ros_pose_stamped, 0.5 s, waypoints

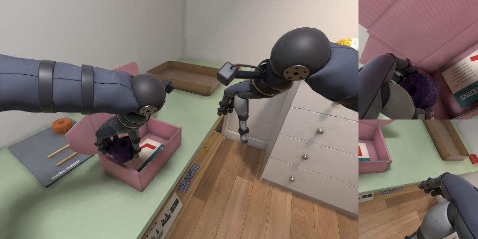R 455 -241 1006, 0 0 -100, 100 0 0, 96, tips 15 -12 123, 21 106 124, 4 106 125, -13 107 122, -28 104 102. L 505 35 934, 0 1 -100, -68 -73 0, 52, tips 15 -13 124, 21 -80 125, 4 -81 125, -12 -76 122, -28 -78 109. Base. Head -14 35. Camera 136 -22 1270, 80 -20 -57, -24 -97 0
right_pose: {position: {x: 0.4554, y: -0.2406, z: 1.0062}, orientation: {x: 0.708, y: 0.707, z: 0.000, w: 0.000}}
right_gripper: {position: 0.0960}
right_thumb: {thumb_x: 0.0149, thumb_y: -0.0120, thumb_z: 0.1231}
right_index: {index_x: 0.0211, index_y: 0.1056, index_z: 0.1242}
right_middle: {middle_x: 0.0039, middle_y: 0.1063, middle_z: 0.1253}
right_ring: {ring_x: -0.0125, ring_y: 0.1067, ring_z: 0.1216}
right_little: {little_x: -0.0281, little_y: 0.1044, little_z: 0.1022}
left_pose: {position: {x: 0.5053, y: 0.0353, z: 0.9336}, orientation: {x: -0.930, y: 0.367, z: 0.003, w: 0.002}}
left_gripper: {position: 0.0525}
left_thumb: {thumb_x: 0.0154, thumb_y: -0.0130, thumb_z: 0.1245}
left_index: {index_x: 0.0209, index_y: -0.0803, index_z: 0.1253}
left_middle: {middle_x: 0.0041, middle_y: -0.0807, middle_z: 0.1253}
left_ring: {ring_x: -0.0125, ring_y: -0.0764, ring_z: 0.1216}
left_little: {little_x: -0.0278, little_y: -0.0784, little_z: 0.1095}
base: {forward: 0.0000, left: 0.0000, turn_left: 0.000}
head: {pan: -0.245, tilt: 0.607}

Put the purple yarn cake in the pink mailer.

right_pose: {position: {x: 0.4555, y: -0.2405, z: 1.0063}, orientation: {x: 0.708, y: 0.707, z: 0.000, w: 0.000}}
left_pose: {position: {x: 0.5942, y: -0.0205, z: 0.9276}, orientation: {x: -0.930, y: 0.369, z: -0.001, w: 0.001}}
left_gripper: {position: 0.0377}
left_thumb: {thumb_x: 0.0156, thumb_y: -0.0243, thumb_z: 0.1235}
left_index: {index_x: 0.0210, index_y: -0.0744, index_z: 0.1248}
left_middle: {middle_x: 0.0041, middle_y: -0.0758, middle_z: 0.1244}
left_ring: {ring_x: -0.0125, ring_y: -0.0762, ring_z: 0.1215}
left_little: {little_x: -0.0278, little_y: -0.0782, little_z: 0.1095}
base: {forward: -0.0001, left: 0.0000, turn_left: -0.001}
